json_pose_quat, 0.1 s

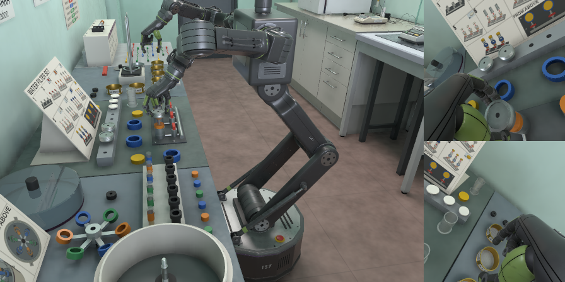R 441 -353 1015, 0 0 -100, 100 -1 0, 31, tips 15 15 124, 15 79 126, 6 44 74, -10 40 66, -21 39 59. L 437 105 894, 0 0 -100, -97 -25 0, 44, tips 16 -16 124, 24 -76 126, 7 -75 125, -10 -43 56, -22 -42 51. Base. Camera 456 1321 1409, -16 -87 -47, -98 18 1
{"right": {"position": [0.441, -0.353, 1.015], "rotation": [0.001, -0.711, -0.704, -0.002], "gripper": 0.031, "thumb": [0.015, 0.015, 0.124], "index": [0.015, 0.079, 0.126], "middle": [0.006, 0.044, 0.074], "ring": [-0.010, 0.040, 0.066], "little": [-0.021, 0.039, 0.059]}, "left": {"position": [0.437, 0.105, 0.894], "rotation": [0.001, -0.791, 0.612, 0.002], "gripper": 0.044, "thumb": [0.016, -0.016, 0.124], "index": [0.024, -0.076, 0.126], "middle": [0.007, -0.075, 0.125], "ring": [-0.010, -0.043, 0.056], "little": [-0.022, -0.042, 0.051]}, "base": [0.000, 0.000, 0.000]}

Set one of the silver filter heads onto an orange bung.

{"right": {"ring": [-0.010, 0.040, 0.065]}, "left": {"position": [0.437, 0.105, 0.885], "gripper": 0.029, "thumb": [0.018, -0.039, 0.119], "index": [0.023, -0.063, 0.123], "middle": [0.006, -0.064, 0.122], "ring": [-0.010, -0.042, 0.056], "little": [-0.021, -0.041, 0.051]}}
